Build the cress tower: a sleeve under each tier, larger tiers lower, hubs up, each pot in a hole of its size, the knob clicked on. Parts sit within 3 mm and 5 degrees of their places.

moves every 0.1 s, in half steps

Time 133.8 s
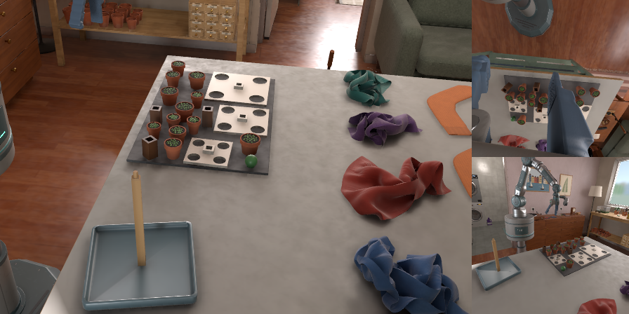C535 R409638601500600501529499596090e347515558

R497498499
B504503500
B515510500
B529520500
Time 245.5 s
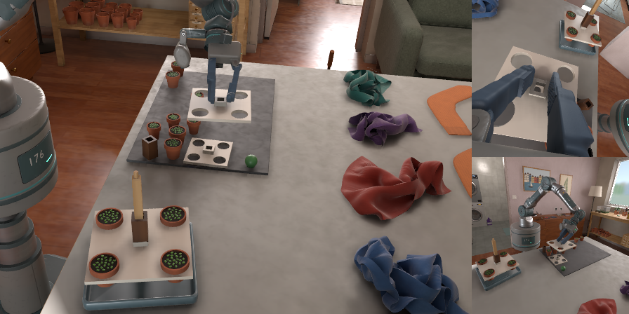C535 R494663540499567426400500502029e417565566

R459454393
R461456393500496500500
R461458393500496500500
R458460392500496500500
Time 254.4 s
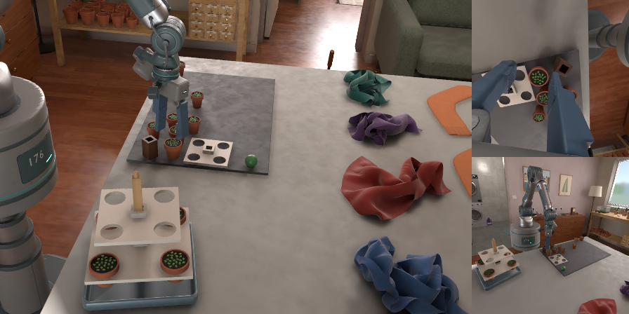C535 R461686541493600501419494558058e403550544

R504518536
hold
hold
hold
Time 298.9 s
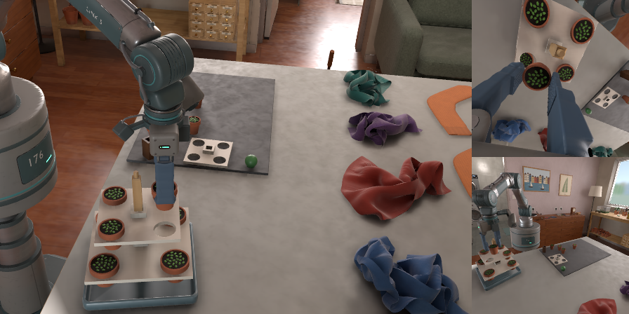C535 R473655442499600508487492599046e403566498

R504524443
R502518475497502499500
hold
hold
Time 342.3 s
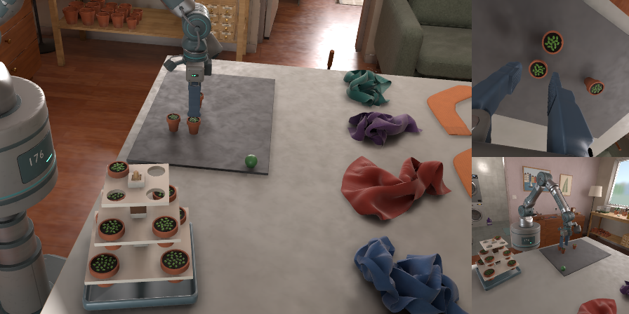C535 R479688579499600507495493600050e412559560

hold
R496496495
hold
hold
hold
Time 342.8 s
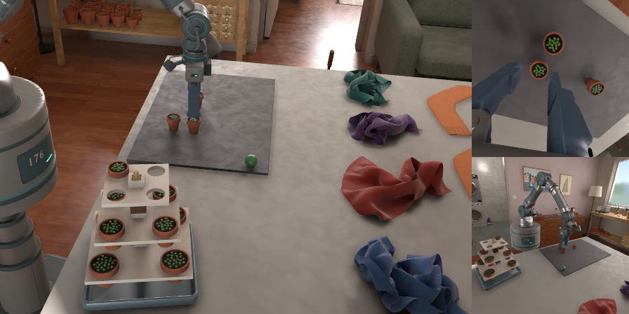C535 R479688578499600507495493600050e412558560

R497514499
R496530502
R495540503
R496536502
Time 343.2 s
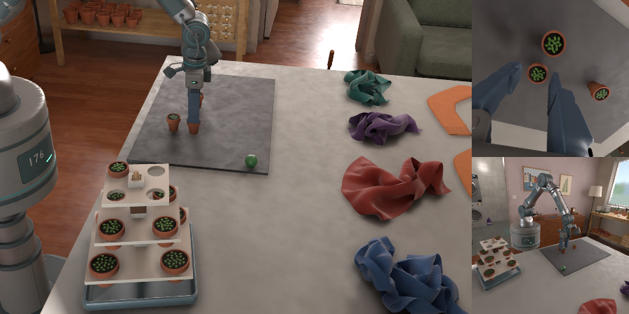C535 R479694578499600507495493600050e414561561

R497528499
R496520497
R498508496
R497502495
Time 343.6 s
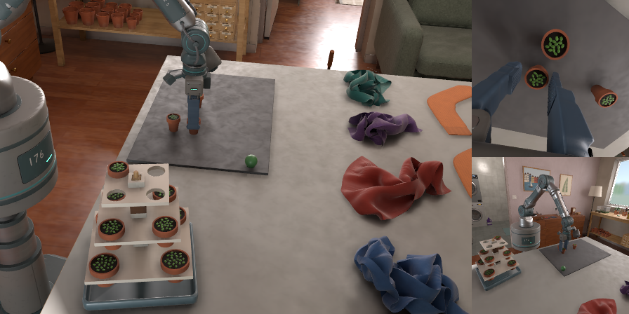C535 R479698578499600507495493600050e417563561

hold
hold
R497496499500500500477
hold
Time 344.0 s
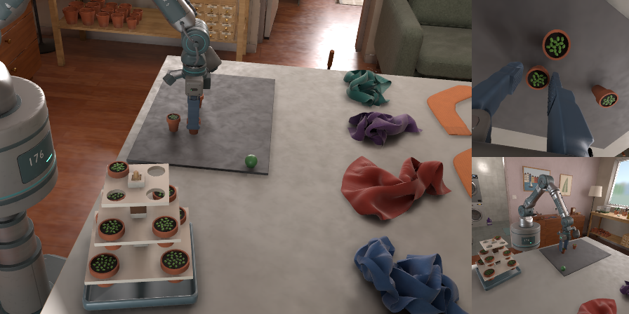C535 R479698578499600507495493600040e417563561

hold
hold
hold
hold
R496476497
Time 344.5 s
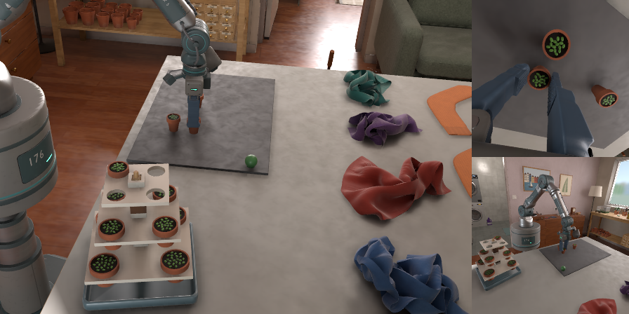C535 R479698578499600507495493600037e417563561

R497452493499502498500
R496424473499504498500
R495412452500506500500
R496410429501508502500
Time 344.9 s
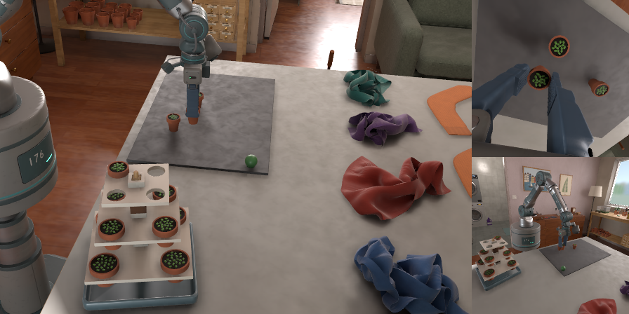C535 R478686573500600507497493600037e410556558

R494420417501510502500
R494430408500510500500
R493436404500510500500
R493440400498508501500
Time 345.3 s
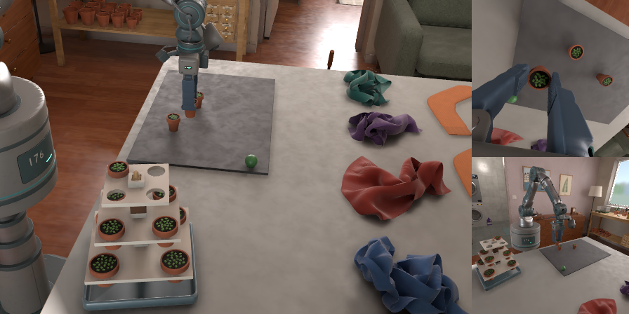C535 R478672556501600508504492600037e402549549

R493444395498510501500
R492450393498510501500
R492452393498510501500
R492454393498510501500
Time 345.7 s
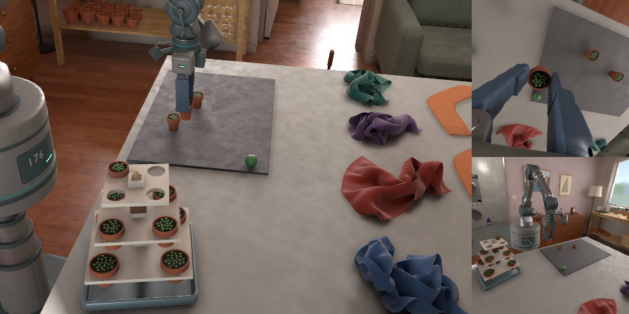C535 R477661535501600508510492599037e396546540

R494454392498512501500
R493458391498512501500
R493460391498510501500
R493462391500510500500
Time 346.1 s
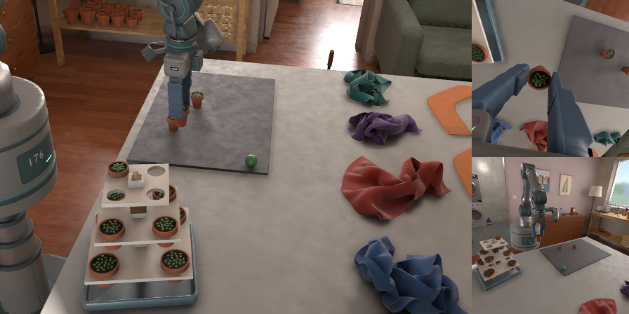C535 R476654515501600507517493598037e394546532

R493462391500510500500
R491464392498512501500
R491464392498512501500
R493466391497510499500
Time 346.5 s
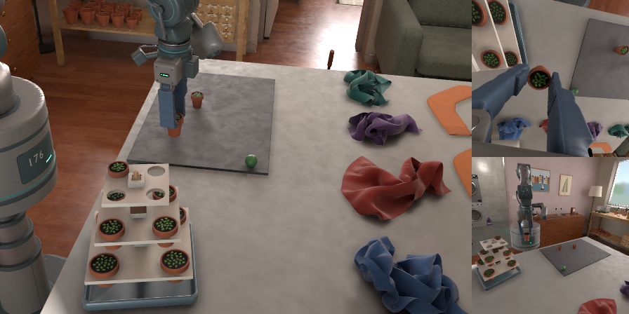C535 R475646491502600508526492596037e393548524

R492466389497510499500
R492468389498510501500
R492470389498510501500
R495472390498510501500
